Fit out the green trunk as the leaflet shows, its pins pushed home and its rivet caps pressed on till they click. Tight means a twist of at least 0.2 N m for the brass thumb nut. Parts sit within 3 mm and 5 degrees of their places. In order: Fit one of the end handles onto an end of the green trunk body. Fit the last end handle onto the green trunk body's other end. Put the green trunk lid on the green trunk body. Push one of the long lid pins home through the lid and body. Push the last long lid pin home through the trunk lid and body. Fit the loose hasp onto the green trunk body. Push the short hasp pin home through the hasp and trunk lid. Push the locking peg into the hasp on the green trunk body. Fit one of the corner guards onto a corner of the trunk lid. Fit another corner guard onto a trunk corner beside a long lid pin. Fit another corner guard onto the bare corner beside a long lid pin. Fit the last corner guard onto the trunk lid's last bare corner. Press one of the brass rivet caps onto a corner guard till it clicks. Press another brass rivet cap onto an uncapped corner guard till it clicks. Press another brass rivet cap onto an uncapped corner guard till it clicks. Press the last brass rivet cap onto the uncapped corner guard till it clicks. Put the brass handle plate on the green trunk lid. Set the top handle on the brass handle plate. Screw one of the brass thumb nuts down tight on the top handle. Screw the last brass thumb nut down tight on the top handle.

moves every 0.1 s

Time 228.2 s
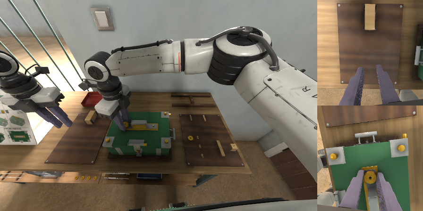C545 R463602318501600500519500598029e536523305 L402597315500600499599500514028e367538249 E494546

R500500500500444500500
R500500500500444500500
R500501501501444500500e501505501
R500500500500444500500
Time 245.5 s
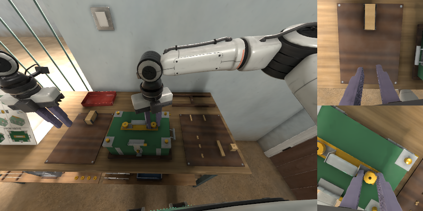C545 R494601317500600500590500545029e569523308 L402597315500600499599500514028e367538249 E494546

R500500500500444499500e500505501
R500500500500444499500
R500500500500444500500
R500500500500444500500e500505501
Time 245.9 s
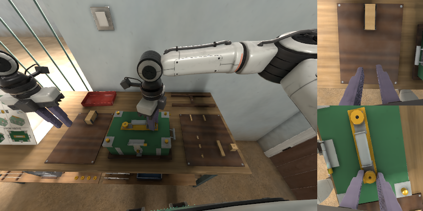C545 R495601317500600500526500597029e569526309 L402597315500600499599500514028e367538249 E494546

R500500500501444500500
R500500500501444500500
R500501500500444500500e501503500
R500500500500444500500
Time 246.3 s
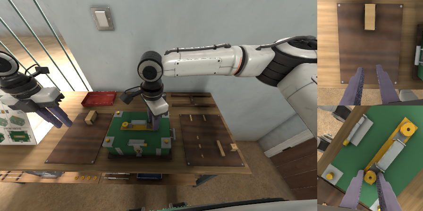C545 R494601317499600500445500584029e569528309 L402597315500600499599500514028e367538249 E494546

R500500500500444500500
R500500500500444500500e500505501
R500500501501444500500
R500500500501444500500
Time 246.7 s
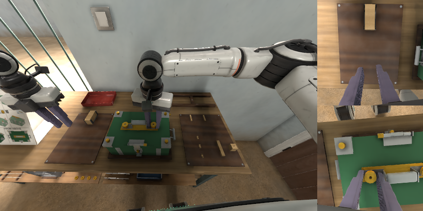C545 R494601317500600500401500514029e569530309 L402597315500600500599500514028e367538249 E494546

R500501499500444500500e501501500
R500500500500444500500
R500499501500444500500
R500500500500448500471
